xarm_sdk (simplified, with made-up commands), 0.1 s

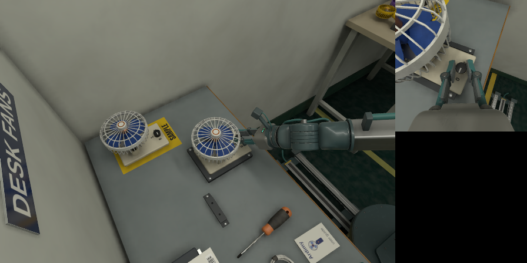R 656 560 851, 71 33 -62, 42 -91 0, 24. Base. Camera 340 892 1518, 51 -27 -82, -52 -85 -4
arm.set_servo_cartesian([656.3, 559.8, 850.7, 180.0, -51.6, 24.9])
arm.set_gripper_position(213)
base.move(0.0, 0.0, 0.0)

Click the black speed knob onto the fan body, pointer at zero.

arm.set_servo_cartesian([656.5, 559.9, 844.9, 179.6, -51.3, 24.8])
arm.set_gripper_position(4)
base.move(0.2, 0.0, 0.0)
